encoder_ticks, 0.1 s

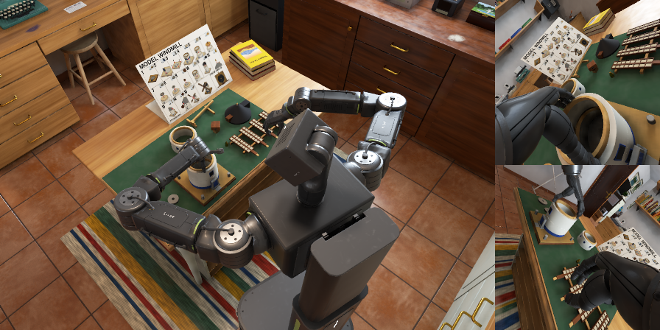R joints 77 64 -85 111 85 -49 -4, 499 -199 162, 0 0 -100, 65 76 0, 23, tips 12 21 105, 20 57 106, 5 58 106, -8 34 55, -18 33 49. L joints 84 41 -97 107 48 -62 66, 549 102 143, 1 0 -100, -98 22 -1, 81, tips 11 17 99, 17 -95 100, 2 -98 99, -11 -95 99, -24 -91 83. Torso joints 686. Base. Camera -295 353 1226, 53 -29 -80, -51 -86 -3
2928,2775,1078,3309,3012,1493,2005,23,12,21,105,20,57,106,5,58,106,-8,34,55,-18,33,49,3005,2513,944,3268,2597,1344,2795,81,11,17,99,17,-95,100,2,-98,99,-11,-95,99,-24,-91,83,686,0,0,2048

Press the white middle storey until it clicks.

2930,2774,1079,3307,3014,1491,2004,23,12,22,105,20,57,106,5,58,106,-8,34,55,-18,33,50,3015,2517,950,3272,2616,1335,2785,81,12,8,103,17,-92,101,3,-97,100,-10,-97,98,-24,-94,81,685,0,0,2048
